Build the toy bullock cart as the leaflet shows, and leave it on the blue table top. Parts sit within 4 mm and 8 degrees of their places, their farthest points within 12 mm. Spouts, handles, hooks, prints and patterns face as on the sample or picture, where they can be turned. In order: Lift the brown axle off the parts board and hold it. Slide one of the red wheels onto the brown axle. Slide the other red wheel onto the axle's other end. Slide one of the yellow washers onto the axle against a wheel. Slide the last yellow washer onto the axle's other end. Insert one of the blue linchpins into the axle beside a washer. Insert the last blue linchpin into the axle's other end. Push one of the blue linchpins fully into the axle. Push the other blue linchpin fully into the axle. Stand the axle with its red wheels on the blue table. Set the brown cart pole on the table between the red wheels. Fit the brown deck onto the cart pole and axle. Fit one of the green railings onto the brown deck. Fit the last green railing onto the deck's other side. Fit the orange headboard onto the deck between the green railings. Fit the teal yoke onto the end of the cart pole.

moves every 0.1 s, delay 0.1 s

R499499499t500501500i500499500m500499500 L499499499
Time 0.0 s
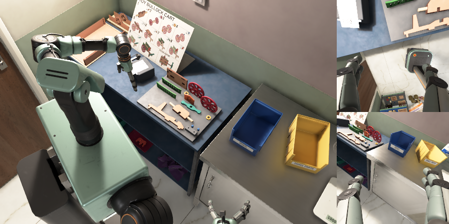C556 R564791328531544584593466484126t500425646i512574647m488574647e493734228 L452784485500600500554500416126t500575645i512426647m488426647e384701452

R499495500t500509500i500491500m500491500
R498488502502499499500t500512500i500488500m500488500
R492481510504497497500t500511500i500489500m500489500
R485476521505494496500t500508499i500490499m500490499
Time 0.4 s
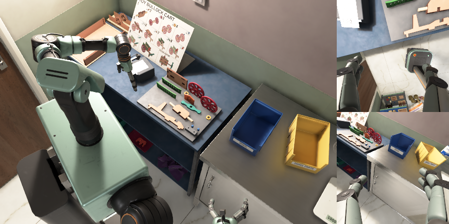C556 R563787330530543585592465485111t500435646i512563647m488563647e494733227 L452784485500600500554500416126t500575645i512426647m488426647e384701452

R479476528506493495500t500506500i500489500m500489500
R476478530507494495500t500506500i500489500m500489500
R479484525506495496500t500506500i500488500m500488500
R485489517505495497500t500507500i500489500m500489500
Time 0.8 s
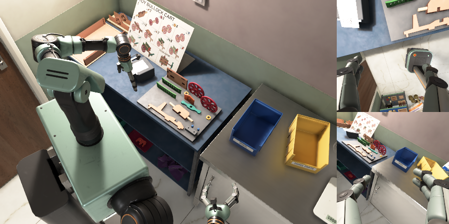C556 R553777343524532592591459490087t500444646i512549647m488549647e485740234 L452784485500600500554500416126t500575645i512426647m488426647e384701452

R492494508503497498500t500508500i500489500m500489500
Rt500509500i500488500m500488500
Rt500509500i500488500m500488500
Rt500509500i500488500m500488500
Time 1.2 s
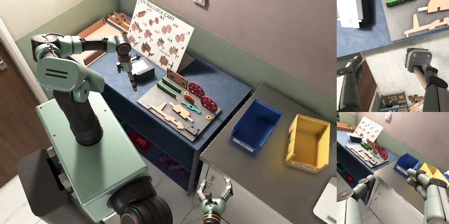C556 R551776346523529593590458491067t500453646i512537647m488537647e483742236 L452784485500600500554500416126t500575645i512426647m488426647e384701452

Rt500508500i500495500m500495500
Rt500511500i500494500m500494500
Rt500512500
R499499498i500499500m500499500
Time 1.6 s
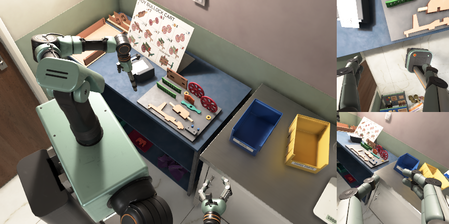C556 R551776345522529593590458492046t500464646i512528647m488528647e483742236 L452784485500600500554500416126t500575645i512426647m488426647e384701452

Rt500506499i500493499m500493499
Rt500504500i500498500m500498500
Rt500506499i500495499m500495499
Rt500502500i500501500m500501500 L500499499
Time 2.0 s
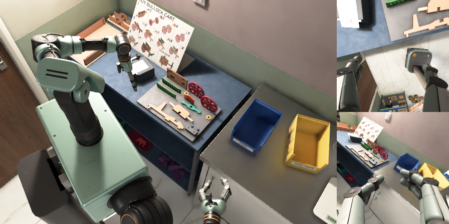C556 R551776345522529593590458492034t500473646i512524647m488524647e483741235 L452784485500600500554500416126t500575645i512426647m488426647e384701452

B502500498
B511500489
B525500475
Ri500501500m500501500 B536500465
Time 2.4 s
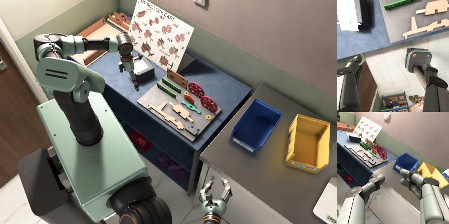C556 R554775343526529592590457488033t500474645i512524646m488524646e484741237 L460783486501600500551500414126t500575645i512426647m488426647e392702457

B537500465
B527500475
hold
hold
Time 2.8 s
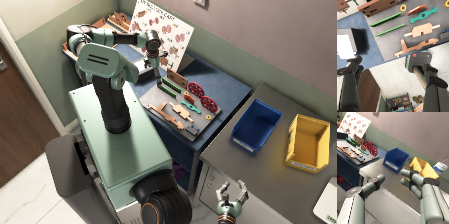C556 R570777344532530590589459482033t500474645i512525646m488525646e487741240 L487785493499600499545500411126t500575645i512426647m488426647e412702467

hold
hold
hold
hold
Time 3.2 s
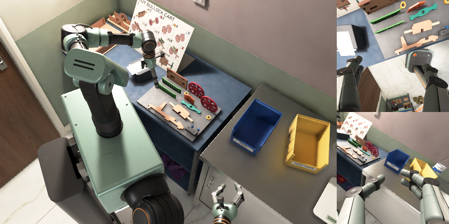C556 R563775340532529590588457482033t500474645i512525646m488525646e486741239 L480783490500600500545500411126t500575645i512426647m488426647e411700466

hold
hold
hold
hold
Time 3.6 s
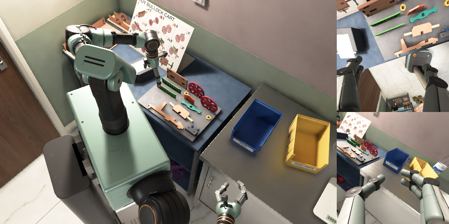C556 R567776342532529590589458482033t500474645i512525646m488525646e487741240 L484784492500600500545500411126t500575645i512426647m488426647e411702466

R497499498 L497499498
R500505499e500506501 L500504499e500508499
R502513500e501514500 L501512500e500512500
R501520500e500520500 L501520500e500520500
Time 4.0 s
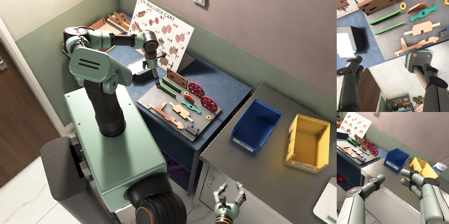C556 R565777341532529590589458482033t500474645i512525646m488525646e487742240 L483785491500600500545500411126t500575645i512426647m488426647e411703466

R500525499e499524502 L500525499e500530497
R499525498e498523503 L500524499e500531496
R499522498e499522502 L499521498e500526498
R499518499e500520500 L499518499e500519500
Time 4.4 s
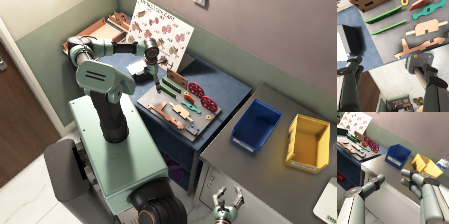C556 R566788342532529590589458482033t500474645i512525646m488525646e486752241 L483796491500600500545500411126t500575645i512426647m488426647e411715465

R499519499e500521500 L499519499e500519501
R500520499e500521500 L500519499e500520500
R500520499e500521500 L500520499e500521500
R500517499e501520498 L500517499e500516502
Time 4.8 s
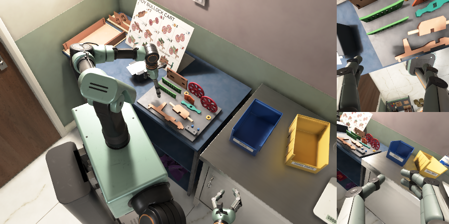C556 R566797342532529590589458482033t500474645i512525646m488525646e486761241 L483805491500600500545500411126t500575645i512426647m488426647e411724465

R499512499e503516495 L499512499e500505505
hold
hold
hold
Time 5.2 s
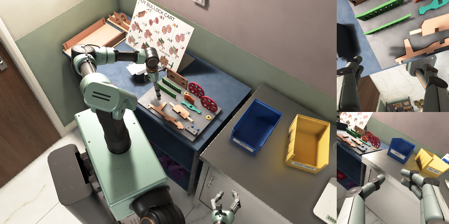C556 R566801342532529590589458482033t500474645i512525646m488525646e487767240 L483809491500600500545500411126t500575645i512426647m488426647e411727466

hold
hold
Lt500502498i500501499m500501499
L500499499t500504497i500509502m500509502
Lt500503498i500517505m500517505
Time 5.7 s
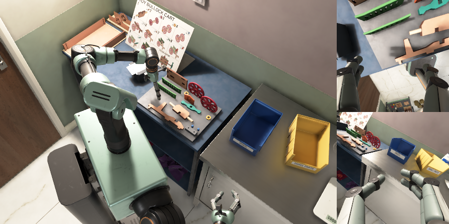C556 R566801342532529590589458482033t500474645i512525646m488525646e487767240 L483809491500600500545500411126t500576645i512427646m488427646e411727466

Lt500499500i500517504m500517504
Lt500497501i500517503m500517503
Li500517502m500517502
Lt500497500i500517501m500517501
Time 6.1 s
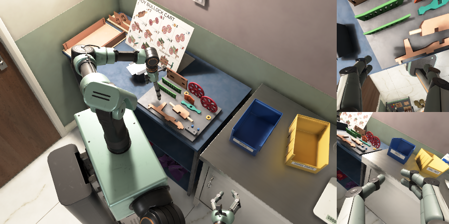C556 R566801342532529590589458482033t500474645i512525646m488525646e487767240 L483809491500600500545500411112t500576644i512447651m488447651e411728466

Lt500497500i500517500m500517500
Lt500495501i500517499m500517499
Lt500492501i500514498m500514498
Lt500490501i500510498m500510498
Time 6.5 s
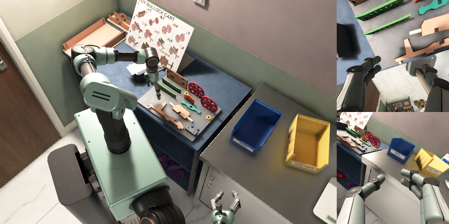C556 R566801342532529590589458482033t500474645i512525646m488525646e487767240 L483809491500600500545500411087t500571645i512468651m488468651e411728466

Lt500489501i500507498m500507498
Lt500491500i500506497m500506497
Lt500494500i500505497m500505497
Li500504498m500504498
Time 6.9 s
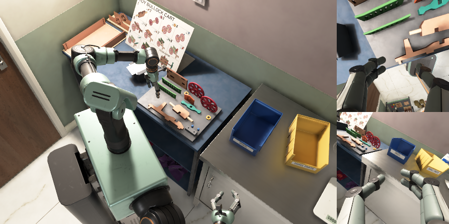C556 R566801342532529590589458482033t500474645i512525646m488525646e487767240 L483809491500600500545500411064t500559646i512478648m488478648e411728466

L499498498
hold
hold
hold
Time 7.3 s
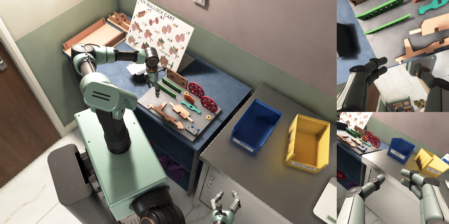C556 R566801342532529590589458482033t500474645i512525646m488525646e487767240 L483809491500600500545500411060t500557645i512480647m488480647e411726466

L501499498500503500500
L502499496500507499500
L502500495500512499500
L502502494500516499500
L504504494500518499500
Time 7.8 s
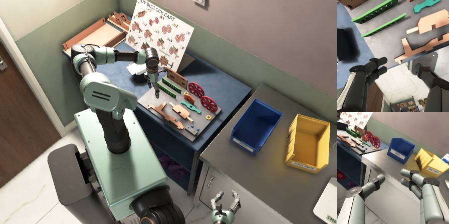C556 R566801342532529590589458482033t500474645i512525646m488525646e487767240 L484809490501600500535500407060t500557645i512480647m488480647e411727466

L504504494500519499500
L504504494500519498500
L503504494500519498500
L504503495500518499500
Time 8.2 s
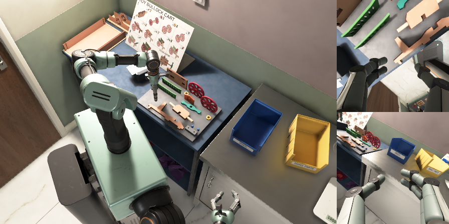C556 R566801342532529590589458482033t500474645i512525646m488525646e487767240 L486811488503600499508499400060t500557645i512480647m488480647e411733464

L505503495501519499500
L504503495501519499500
L504503495501519499500
L504503495501519499500
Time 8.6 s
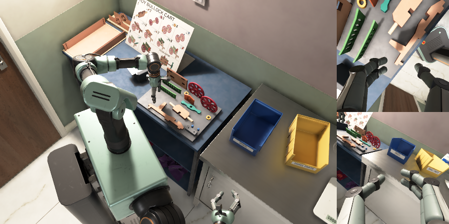C556 R566801342532529590589458482033t500474645i512525646m488525646e487767240 L488813486504600499480500402060t500557645i512480647m488480647e412738462

L505503495501519498500
L505503495501519498500
L505503495501519499500
L505503495501519499500
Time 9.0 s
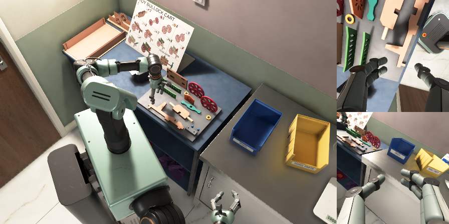C556 R566801342532529590589458482033t500474645i512525646m488525646e487767240 L490815484506600499453502412060t500557645i512480647m488480647e412743460

L504503496502518499500
L505503496502519499500
L505502496501519499500
L505502496502519499500
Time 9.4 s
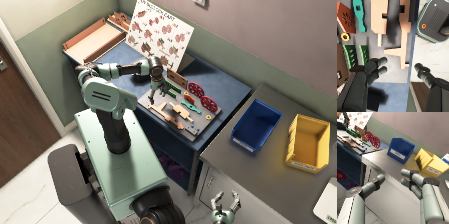C556 R566801342532529590589458482033t500474645i512525646m488525646e487767240 L492817482507600499430504429060t500557645i512480647m488480647e414748457

L505502496502519499500
L505502496502519499500
L505503496502519499500
L505503496502519500500
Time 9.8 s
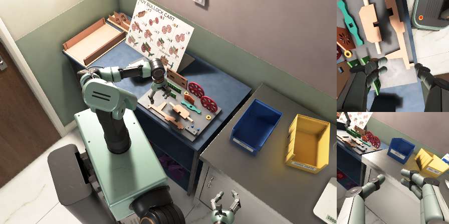C556 R566801342532529590589458482033t500474645i512525646m488525646e487767240 L495818481508600500411507455060t500557645i512480647m488480647e416753454

L505502497502519500500
L505502497502519499500
L505502496502518499500
L505502497502519500500
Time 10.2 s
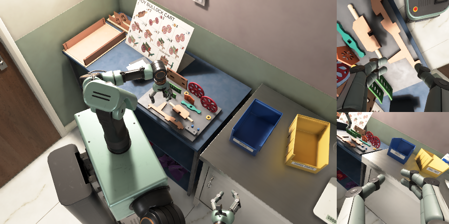C556 R566801342532529590589458482033t500474645i512525646m488525646e487767240 L497820480509600500403508479060t500557645i512480647m488480647e418756452

L505502497502519500500
L505502497502519500500
L505502496502519500500
L505501496502519500500
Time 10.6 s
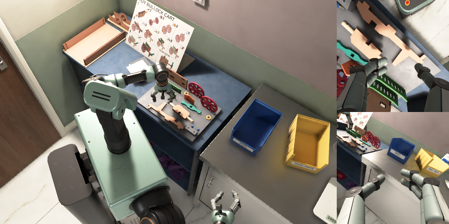C556 R566801342532529590589458482033t500474645i512525646m488525646e487767240 L500821479509600500401509511060t500557645i512480647m488480647e421761449

L505501497502519500500
L506502497502519500500
L506502497502519500500
L505502497502518500500
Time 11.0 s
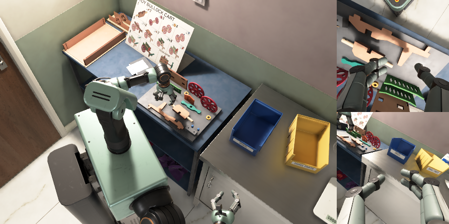C556 R566801342532529590589458482033t500474645i512525646m488525646e487767240 L502822477509600501408508539060t500557645i512480647m488480647e424765447

L505502497502519500500
L505501497502519500500
L505501496502519501500
L505501496502519501500
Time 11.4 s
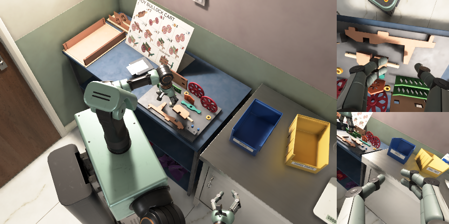C556 R566801342532529590589458482033t500474645i512525646m488525646e487767240 L505823477509600501421507561060t500557645i512480647m488480647e426767445

L505501497502519501500
L505502497502519500500
L505502496501519500500
L505501497501519501500
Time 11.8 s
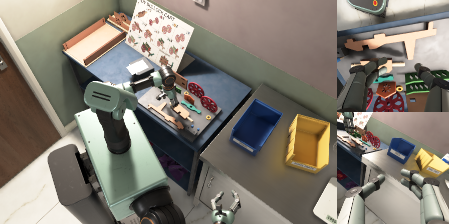C556 R566801342532529590589458482033t500474645i512525646m488525646e487767240 L507824475508600501441504581060t500557645i512480647m488480647e430770443

L505501497502518501500
L505501496502518501500
L505501496501519501500
L505501496501520501500
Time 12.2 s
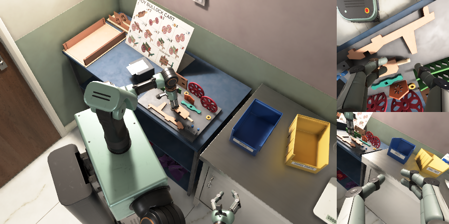C556 R566801342532529590589458482033t500474645i512525646m488525646e487767240 L509825474507600501466501594060t500557645i512480647m488480647e433772440

L505501497501519501500
L505501496501519501500
L505501496501519501500
L505501496501519501500
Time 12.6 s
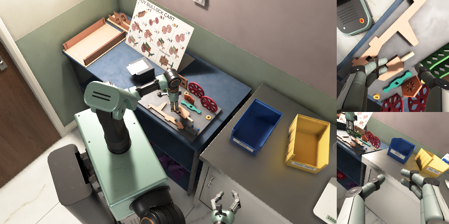C556 R566801342532529590589458482033t500474645i512525646m488525646e487767240 L512826473505600501495500600060t500557645i512480647m488480647e437774438

L505501497501519501500
L505501496501519501500
L505501496501519501500
L505500496500519501500
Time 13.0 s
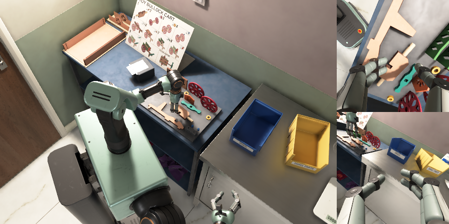C556 R566801342532529590589458482033t500474645i512525646m488525646e487767240 L514827471504600500523499597060t500557645i512480647m488480647e441776436

L505500496500519502500
L505501496500518502500
L505501495500518501500
L505500495500518501500
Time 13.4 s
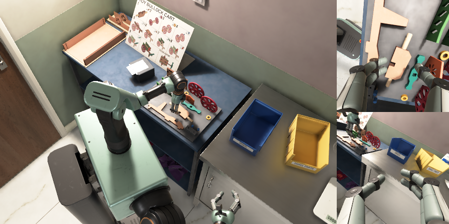C556 R566801342532529590589458482033t500474645i512525646m488525646e487767240 L517828470501600500550500587060t500557645i512480647m488480647e446777434

L504500496500517501500
L503502497500512501500
L501505498500507500500
L500504499500503500500
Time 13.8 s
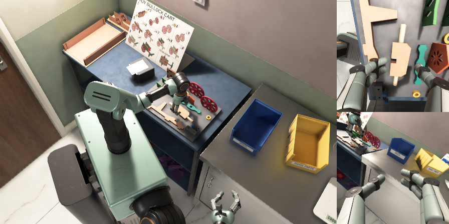C556 R566801342532529590589458482033t500474645i512525646m488525646e487767240 L519828468499600499569501572060t500557645i512480647m488480647e449778432

hold
hold
hold
L499505500
L499512500
